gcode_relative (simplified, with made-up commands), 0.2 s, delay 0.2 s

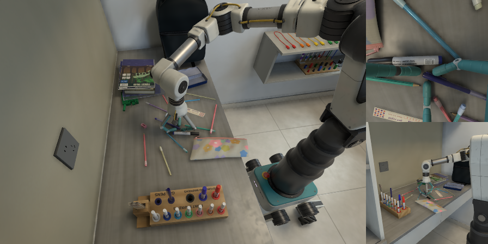R 545 -248 -19, 0 0 -100, 67 -74 0, 23, tips 0 -18 167, 15 9 167, -15 9 168. Base. Camera 622 250 697, -12 -60 -79, -97 23 -3

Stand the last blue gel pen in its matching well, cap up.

G91 G1 X0.0 Y0.4 Z-0.5 A0.0 B0.0 C0.0 S15.1
M100 (thumb) 0.0 5.1 -0.1
M100 (index) -4.2 -2.2 -0.1
M100 (middle) 3.7 -2.9 0.5
